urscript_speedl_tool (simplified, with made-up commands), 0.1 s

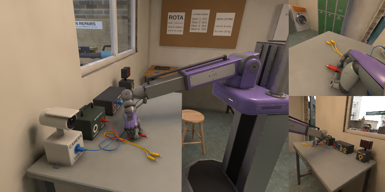R -5 516 723, 42 91 -7, -16 0 -99, 6, tips 17 30 104, 18 66 105, 6 36 86, -8 31 78, -19 32 70. Base. Camera 514, 1 37 93, 100 -3 0

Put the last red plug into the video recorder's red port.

speedl(in_tool([-0.001, 0.000, 0.009, 0.00, 0.00, 0.00]), a=5)
rq_move(238)
set_thumb([0.000, 0.000, 0.000])
set_index([0.000, 0.000, 0.000])
set_middle([0.000, 0.000, 0.000])
set_ring([0.000, 0.000, 0.000])
set_little([0.000, 0.000, 0.000])
set_base([0.000, 0.000, 0.00])
